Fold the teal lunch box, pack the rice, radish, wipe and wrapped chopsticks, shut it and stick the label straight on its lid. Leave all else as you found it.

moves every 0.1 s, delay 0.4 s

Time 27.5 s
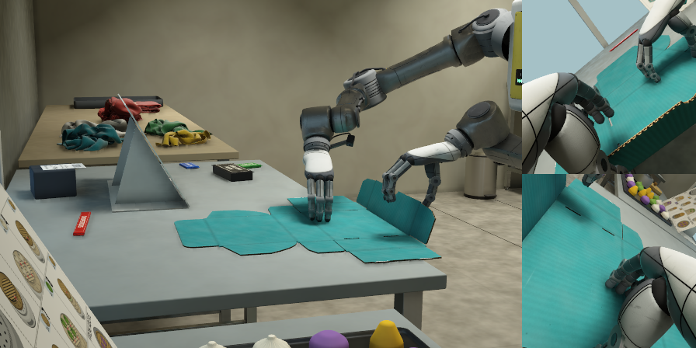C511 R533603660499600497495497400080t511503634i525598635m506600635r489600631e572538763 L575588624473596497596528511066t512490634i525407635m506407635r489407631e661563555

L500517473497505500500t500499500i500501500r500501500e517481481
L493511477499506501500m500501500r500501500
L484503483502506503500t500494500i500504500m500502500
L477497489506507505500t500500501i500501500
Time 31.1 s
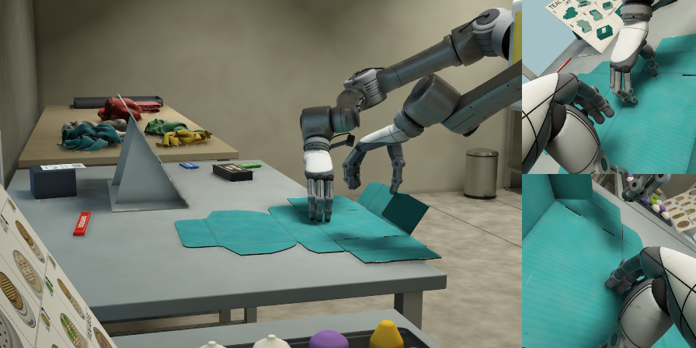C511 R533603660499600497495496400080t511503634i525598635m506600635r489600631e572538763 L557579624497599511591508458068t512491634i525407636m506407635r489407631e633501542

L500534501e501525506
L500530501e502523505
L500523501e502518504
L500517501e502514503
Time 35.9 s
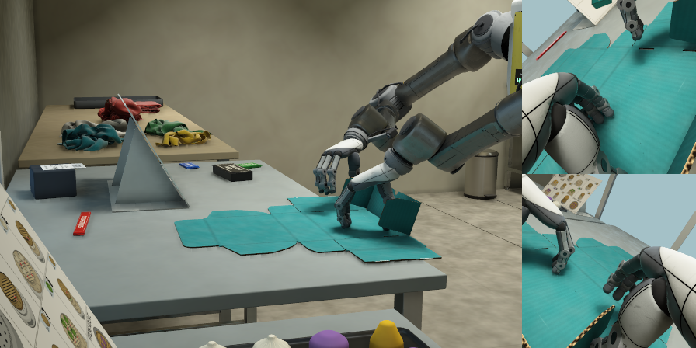C511 R546593671498593462429472435059t512513634i525589635m506588635r489589631e590545789 L555603632499600506595502469070t511494634i525407636m506408635r489406631e626522552

R519502489505486497500
R518502492504488499500
R518503493504490499500 Li500499500
R517503494504491499500t500499500 Lt500497501
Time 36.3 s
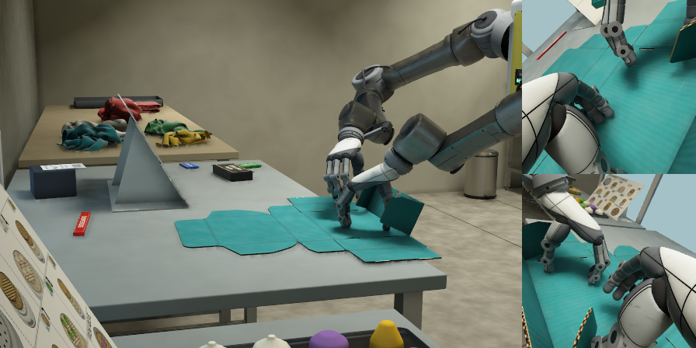C511 R553593662516593468446481418058t513515634i525589635m506588635r489589631e577530782 L555603632499600506595502469070t511494634i525407636m506408635r489406631e626522552

R510502496502494500500
Rt500498500
hold
hold
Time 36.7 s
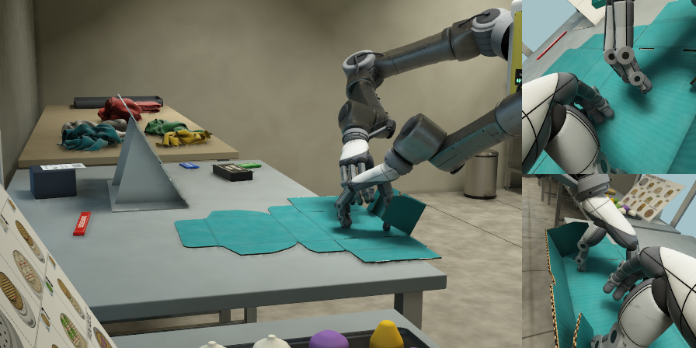C511 R562595659522595477461487409057t513515634i525589635m506588635r489589631e571523776 L555603632499600506595502469070t511494633i525407636m506408635r489406631e626522552

Rt500498500 Lt500496500
Li500501500
R500501498
R500501497t500498500
Rt500498500
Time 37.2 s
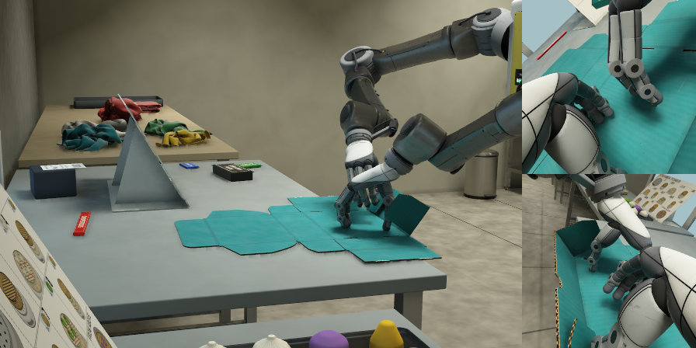C511 R563595658523595479465488407058t513514634i525589635m506588635r489589631e570522775 L555603632499600506595503469070t511494634i525407636m506408635r489406631e626522552

Lt500497501i500499500
hold
hold
R496498501500502500500
R491495502501504501500t500499500i500501500m500501500r500501500
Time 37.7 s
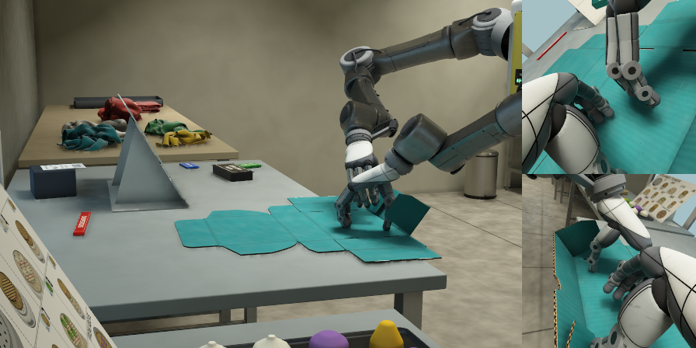C511 R563595658523595479465488407060t512512634i525589635m506588635r489589631e570522774 L555603632499600506595503469070t511494634i525407636m506408635r489406631e626523552

R483489503502507504500t500498500i500502500m500502500r500502500e501498504 Lt500496500i500501500
R477483505503511507500i500501500m500501500r500501500e503501506
R487481506505512510500t500498500i500501500m500502500r500501500
R504482507507512512500t500499500r500501500
R517484507507512512500i500501500
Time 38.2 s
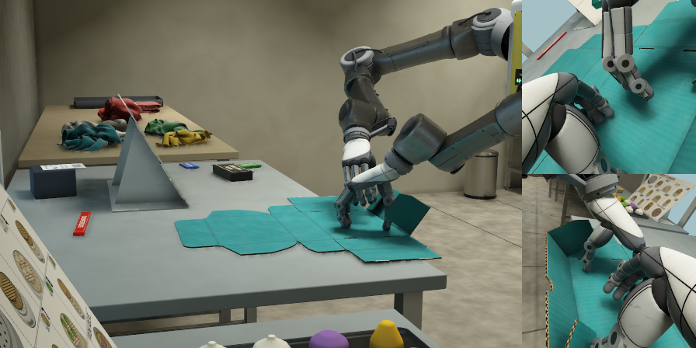C511 R559593659519596479459489409061t512512634i525590635m506589635r489590631e571522776 L555603632499600506595503469070t511494634i525407636m506408635r489406631e626523552

R525487508505512512500i500501500m500501500r500501500 Lt500497501i500499500
R533493510501512511500i500501500r500501500
R539498511495513510500i500501500e522540507
R535508511491513510500t500499500i500501500m500501500r500501500e531547509
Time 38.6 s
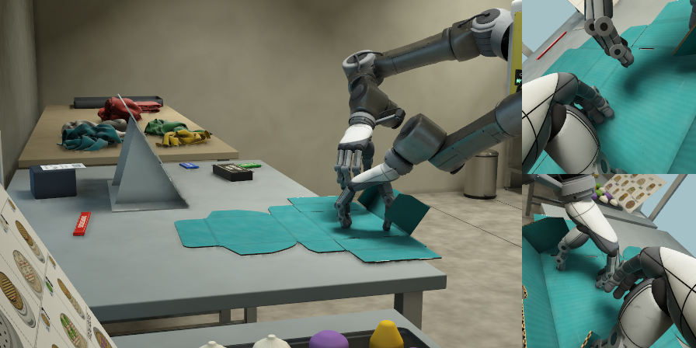C511 R558585662501599486445489417064t512510634i525591635m506591635r489591631e573527778 L555603632499600506595503469069t511493633i525408636m506408635r489406631e626523552

R525519509490511510500 Lt500497500
R509522505491509509500t500498500i500502500m500502500r500502500 Lt500496500i500501500
R493517500493506508500t500499500i500501500m500501500r500501500
R475501494497501504500t500498500i500502500m500502500r500502500
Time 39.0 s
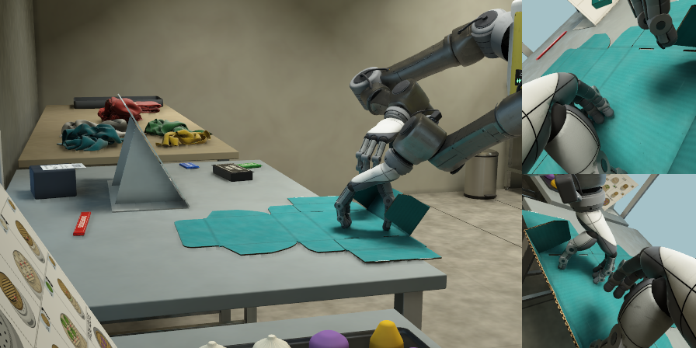C511 R571584667482597482433474431065t512510634i525592635m506592635r489592631e583543781 L555603632499600506595502469070t511493634i525407636m506408635r489406631e626522552

R463484490501497499500t500499500i500501500m500501500r500501500e476475495 Lt500497501
R472474492501495499500t500499500i500502500m500502500r500502500e474468497 Li500499500
R491471497499494500500i500501500m500501500r500501500e485474504
R496470504498492502500t500500501i500501500m500501500r500501500e493474515 L503511499501500502500
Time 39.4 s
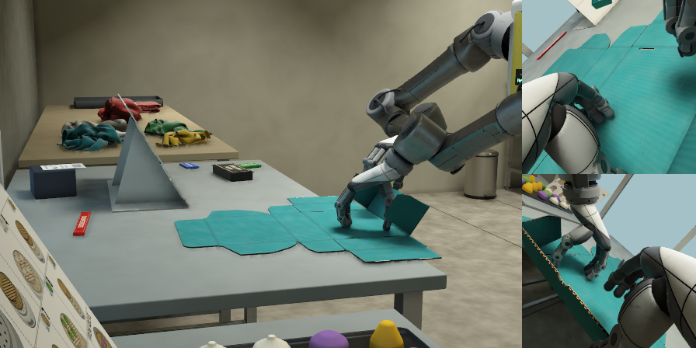C511 R568589667470592474431460440069t512508634i525593635m506593635r489594631e592553783 L555603632499600506595503469069t511493633i525408636m506407635r489406631e626523552

R488470510496490504500i500501500m500501500r500501500e498467524 L503511499501500503500
R473478516495489504500t500499500e506468531 L503511499501500504500t500496500i500501500
R460489522494489504500i500501500m500501500r500501500e513475532 L503510499500500506500t500495500
R453495526493489504500 L503510499500500508500
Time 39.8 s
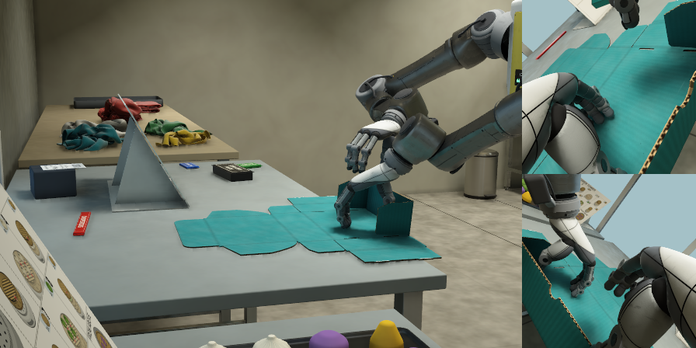C511 R561577665473592471437460434072t511507634i525595635m506595635r489595631e584540785 L555603632499600506595502469070t511493634i525407636m506408635r489406631e626522552

R452497528493489504500 L503510499500499509500t500496500
R451501527493490504500 L503510499499500509500
R451506524494491504500 L503510499499500509500t500497501
R452514522493492503500 L502510499500499508500i500499500
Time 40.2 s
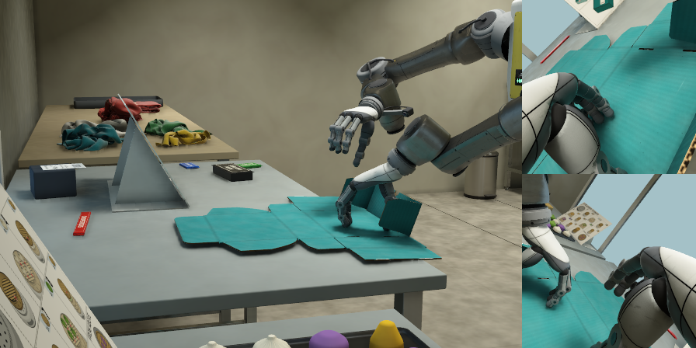C511 R545570673473587459451451428074t511506634i525596635m506596635r489596631e588529798 L555603632493600505595508469069t511493633i525408636m506408635r489406631e629526551

R453521519493493503500 L502509499500500508500
R455526516493493503500 L502510499500500509500
R459528514494494503500 L502510498500500508500t500497500
R471533508495496502500 L501510498500500506500t500495500i500501500m500499500e509515502
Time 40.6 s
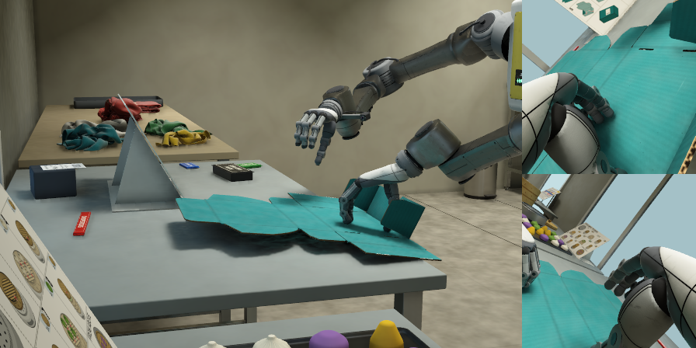C511 R524572684475581447465441427074t511506634i525596635m506596635r489597631e592533800 L556602632482598502593518469069t511493634i525408636m506408635r489406631e633532550

R484539500496498502500
R495533490497500501500 L499510498501500503500
R502520480 Lm500499501
R505508475500501501500 Lt500496500
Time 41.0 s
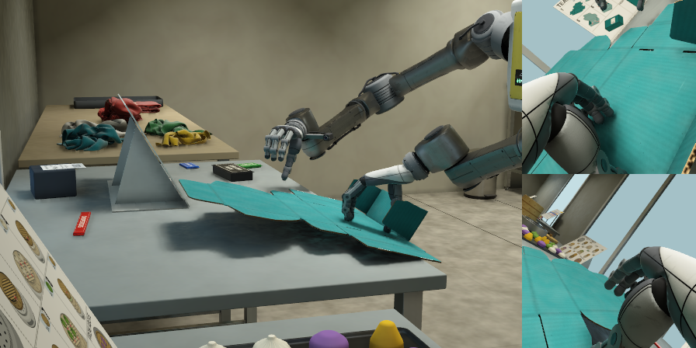C511 R507584690478574437475433430074t511506634i525596635m506596635r489597631e590545789 L557602632474596501591525468070t511493634i525407636m506408635r489406631e636536550

R507499475t500501500i500499500m500499500r500499500 L499510498i500499500
R507488480501500500500t500503500i500498500
R506477488502499499500t500501500i500499500 Lt500497501
R508471489503496499500t500501500i500497500m500497500r500497500
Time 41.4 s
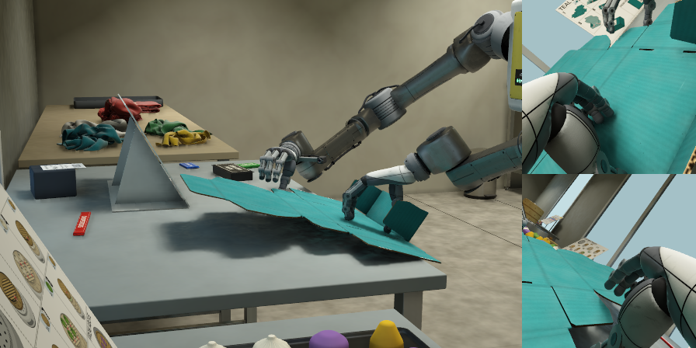C511 R507594683477572434476430432074t511506634i525596635m506596635r489597631e590554780 L557602632472596501591526468069t511493633i525408636m506407634r489406631e636536550

R510471486505494498500t500508500i500496500m500498500r500494500 L499510498501500500500
R509478481507491498500t501517500i499492500m500496500 L498511498502500497500
R507488476509489498500t501523499i499489500m500495500 L497511498503500495500
R504498472510488498500t501522497i499489499m500494499 L497512498503500493500
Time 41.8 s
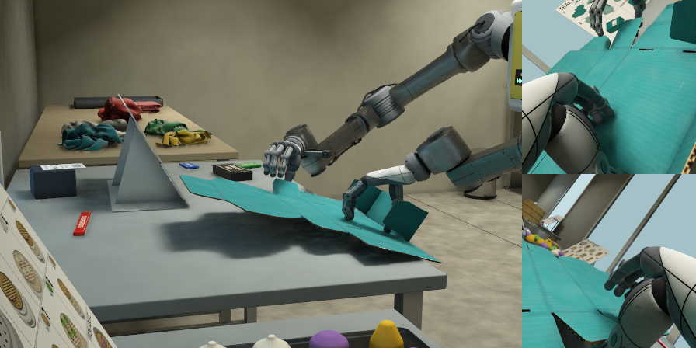C511 R510586676479574436477432430072t511506634i525594635m506595635r489595631e587548782 L557602632472596501591526468070t511494633i525407636m506408634r489406631e636536550

R503505470510487498500t500516497 L498512498503500491500
R502513470510486499500t499492500i501502500m500495500r500494500 L498513497503500490500
R501519471509487499500t498490502i501501501m500500501r500499500 L498513498503500490500
R502523474508487499500t498492502m500498501r500497500 L499512498503500493500
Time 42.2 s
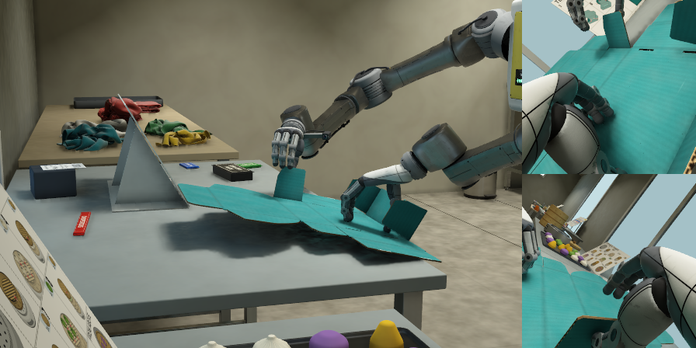C511 R514580667490582443487442419044t514525633i524582635m506589635r489590631e576534777 L556602632481598503593519469070t511494634i525407636m506408634r489406631e633532550

R503525478507487500500t499497501i500498500m500495500r500495500 L500512498502500496500
R503523482505489501500t500499500i500498500m500495500r500495500
R503520488502491501500t500501500i500499500m500499500r500495500 L502511499501500501500
R503513493501495500500t500506499i500497500m500501500r500497500
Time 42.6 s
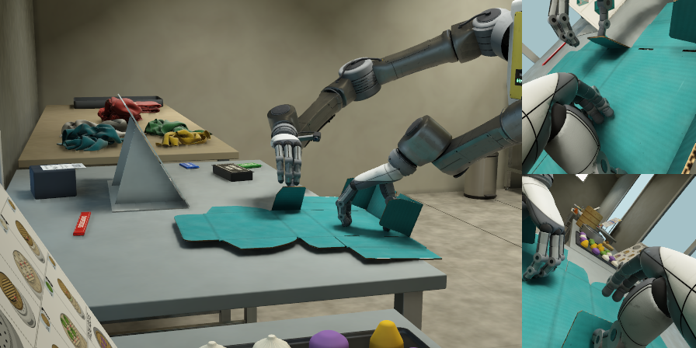C511 R515589655502589454504454412047t514520634i525582636m506586635r489587631e567530758 L555603632497600506595505469070t511494634i525407636m506408634r489406631e627524551

Rt501512498i500495499m500499499
Rt501515497i500492498m500496499
R500500500500500500500t499497501i500502500m500497500
Rt498491502
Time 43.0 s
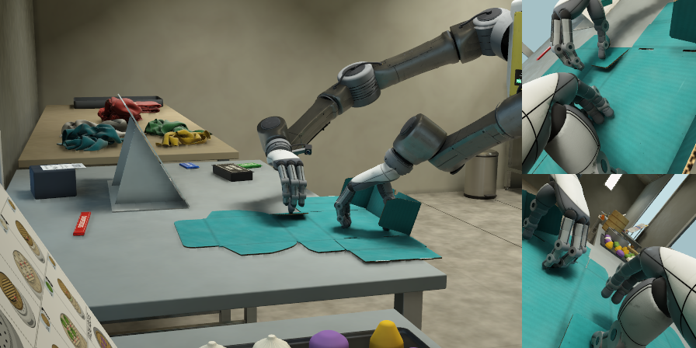C511 R516597649508590458516457411043t514521634i525579635m506582635r489581631e566533745 L555603632499600506595503470070t511494634i525407636m506408635r489406631e626523552

Rt498488502i500505501
Rt499492501
Rt499493500i500501500m500501500
R499495503502504500500t499493500i500502500m500502500r500502500
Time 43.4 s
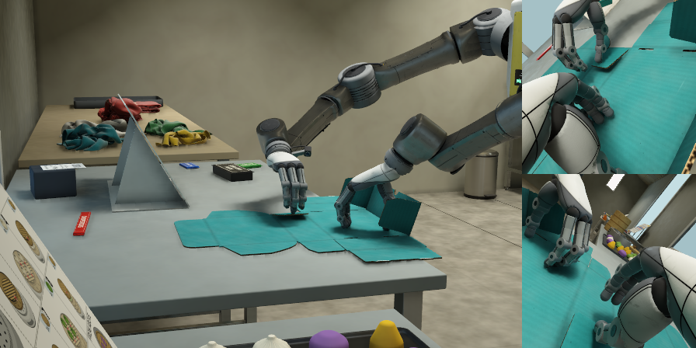C511 R516597649508591458516458411036t515526634i525578635m506579635r489580631e566533744 L555603632499600506595503470070t511494634i525407636m506408635r489406631e626523552

R497487507505509501500i500501500m500501500r500501500
R495479508507514501500t499494500i500503500m500503500r500504500
R495475507508516500500t499497500r500502500
R498476502508516500500i500505500m500505500r500505500 L502509499
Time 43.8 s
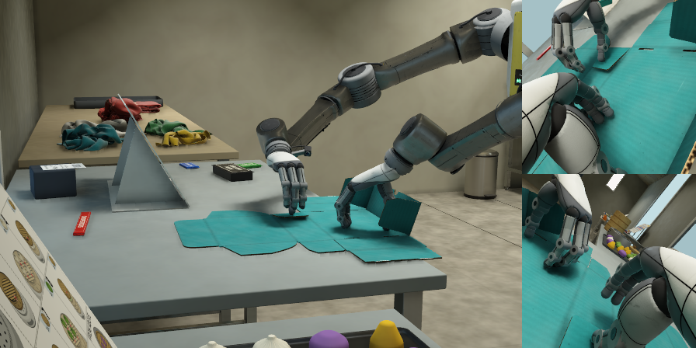C511 R516597650507591459514459410045t513518634i525580635m506580635r489580631e565532746 L555603632499600506595503469070t511494634i525407636m506408635r489406631e626523552

R503478496508516499500t500502500i500503500m500503500r500503500 L502507499
R513487496507517498500t500501500i500504500m500504500r500504500 L502498499t500498500e502499498
R523499500505517497500t500501500i500502500m500502500r500502500 L502487499i500499500m500498501r500499500
R530506504505517496500t500498500i500504500m500503500r500503500 L501476500t500501500i500498500m500498500r500498500
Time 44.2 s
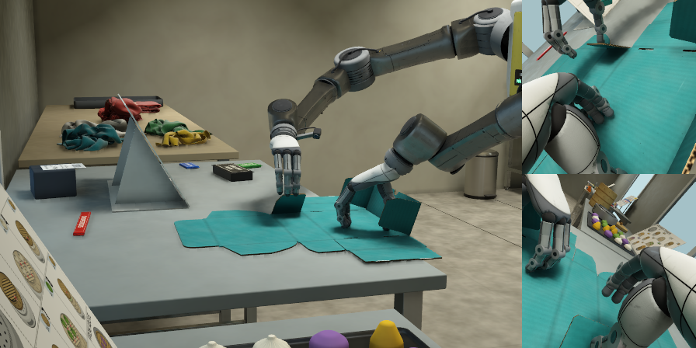C511 R514587653498595470493470405054t512513634i525583635m506584635r489584631e563518756 L555603632499600506595503470070t511494634i525407636m506408635r489406631e626523552

R534509506505517496500t500499500i500501500m500501500r500501500 L502470500t500501500i500499500m500499500r500499500
R535511506505517496500t500497500i500503500m500504500r500504500 L502469501t500502500i500498500m500498500r500498500
R535512506505517496500t500499500i500501500m500501500r500501500 L501471500t500501500i500499500m500499500r500499500
R533512506505518496500t499496500i500504500m500504500r500504500 L500473494501502502500t500501500i500499500r500499500
